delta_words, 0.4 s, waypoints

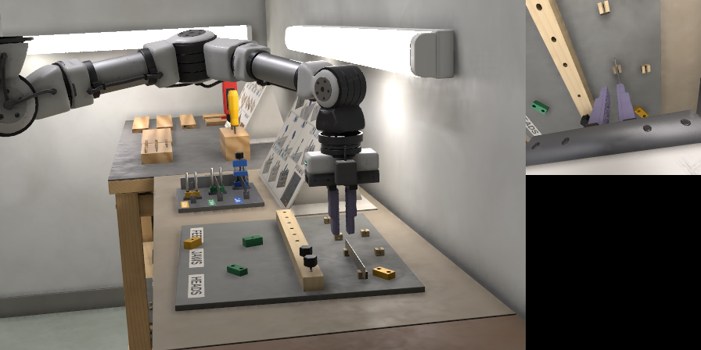R 112 337 1164, 0 100 1, 100 0 9, 13. Base. Camera 404, -1 21 98, 100 5 0

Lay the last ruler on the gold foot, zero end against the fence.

R right 14 down 10 near 28 cw 1 B500500500
